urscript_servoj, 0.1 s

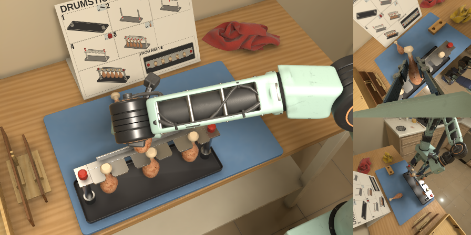R joints -46 28 21 83 -45 77 -75, 432 389 260, 49 -26 -83, -47 -88 0, 27. Torso joints 338. Base. Camera -55 579 1037, 49 -28 -82, -42 -91 6
servoj([-0.7990, 0.4850, 0.3617, 1.4544, -0.7837, 1.3457, -1.3026])
rq_move(205)
set_torso([0.338])
set_base([0.000, 0.000, 0.0000])

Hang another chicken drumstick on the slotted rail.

servoj([-1.0530, 0.5621, 0.2986, 1.5244, -0.9974, 1.5157, -0.9849])
rq_move(208)
